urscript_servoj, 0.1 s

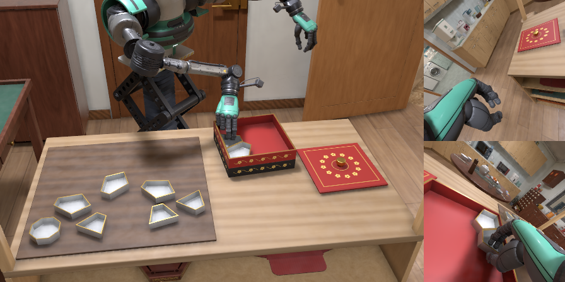R joints 92 32 -111 100 44 -102 132, 523 -195 71, 13 -20 -97, 51 -83 24, 13, tips 16 33 124, 24 61 125, 7 61 126, -10 40 64, -21 39 56. L joints 60 73 -45 115 63 -74 38, 508 310 220, 0 1 -100, -100 0 0, 13, tips 15 -33 124, 24 -60 125, 7 -61 125, -10 -40 66, -22 -39 60. Torso joints 280. Base. Camera 1262 -1233 965, -51 63 -59, 78 62 0
servoj([1.6105, 0.5584, -1.9328, 1.7438, 0.7764, -1.7824, 2.2986]) # right
rq_move(220) # right
set_thumb([0.016, 0.033, 0.124]) # right
set_index([0.024, 0.061, 0.125]) # right
set_middle([0.007, 0.061, 0.126]) # right
set_ring([-0.010, 0.040, 0.064]) # right
set_little([-0.021, 0.039, 0.056]) # right
servoj([1.0493, 1.2815, -0.7896, 2.0135, 1.1028, -1.2967, 0.6590]) # left
rq_move(221) # left
set_thumb([0.015, -0.033, 0.124]) # left
set_index([0.024, -0.060, 0.125]) # left
set_middle([0.007, -0.061, 0.125]) # left
set_ring([-0.010, -0.040, 0.066]) # left
set_little([-0.022, -0.039, 0.060]) # left
set_torso([0.280])
set_base([0.000, 0.000, 0.0000])

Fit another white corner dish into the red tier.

servoj([1.6442, 0.5898, -1.9088, 1.7840, 0.7939, -1.8103, 2.2717]) # right
rq_move(219) # right
set_thumb([0.015, 0.033, 0.124]) # right
set_middle([0.006, 0.061, 0.126]) # right
set_ring([-0.010, 0.041, 0.065]) # right
set_little([-0.021, 0.039, 0.057]) # right
rq_move(222) # left
set_middle([0.006, -0.061, 0.125]) # left
set_little([-0.021, -0.039, 0.060]) # left
set_base([0.000, 0.000, 0.0001])
